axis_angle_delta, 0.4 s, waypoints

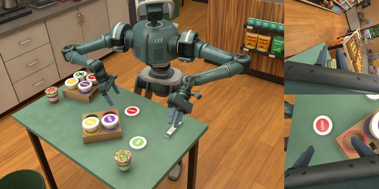R 373 -113 121, -6 37 -93, 98 18 1, 104. L 588 307 238, 91 -1 -41, 31 -66 69, 24. Base. Camera 1454 598 1048, -73 -36 -58, -40 91 -6

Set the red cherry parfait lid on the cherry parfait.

right position: -4.6 7.6 -6.4; rotation: -0.28 -0.02 0.96 9.0
left position: 0.0 0.0 0.0
base: 0.0 0.0 0.0
